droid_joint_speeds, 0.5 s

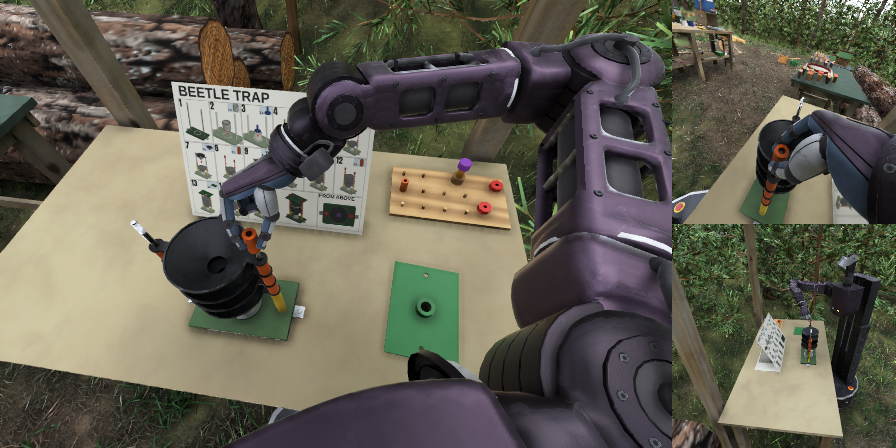R joints 91 51 -91 128 105 -45 21, 342 -1 288, -40 26 -88, 51 86 3, 10, tips 14 26 105, 20 47 105, 5 50 105, -9 36 47, -18 35 43. Torso joints 662. Base. Camera 116 -28 630, 51 -20 -84, -37 -93 0

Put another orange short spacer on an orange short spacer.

[-0.06, -0.01, -0.12, 0.00, -0.11, 0.11, -0.03, 1.00, 0.000, 0.000, 0.000, 0.000, 0.000, 0.000, 0.000, 0.000, 0.000, 0.000, 0.000, 0.000, 0.000, 0.000, 0.000, -0.001, 0.000, 0.000, 0.000]
